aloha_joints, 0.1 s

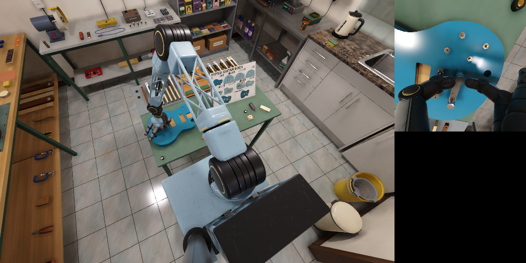R joints 4 67 17 102 -49 18 -52, 666 117 75, -1 3 -100, -21 98 3, 18, tips 0 -22 158, 30 125 157, 0 19 160, -30 125 157. Torso joints 824. Camera -2 172 1117, 43 -23 -87, -48 -88 0
[0.064, 1.176, 0.295, 1.772, -0.851, 0.320, -0.899, 0.12, 0.000, -0.022, 0.158, 0.030, 0.125, 0.157, 0.000, 0.019, 0.160, -0.030, 0.125, 0.157, 0.824]

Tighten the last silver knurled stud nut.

[0.130, 1.201, 0.383, 1.763, -0.996, 0.396, -1.225, 0.11, 0.000, -0.021, 0.158, 0.030, 0.125, 0.157, 0.000, 0.018, 0.160, -0.030, 0.125, 0.157, 0.824]
